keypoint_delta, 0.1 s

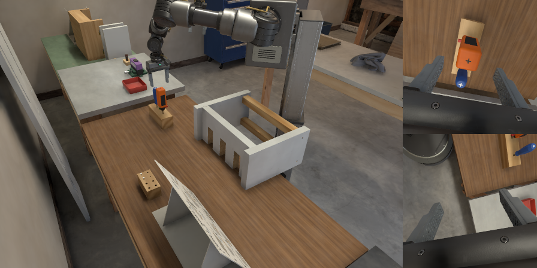R -29 507 1726, -9 93 -36, -82 -27 -50, 88. L -227 671 1391, 0 100 -1, -85 0 -52, 77. Base. Camera 937, -1 59 81, 100 1 0

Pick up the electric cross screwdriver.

R500500500 L501542502498500501499501500 B500500500
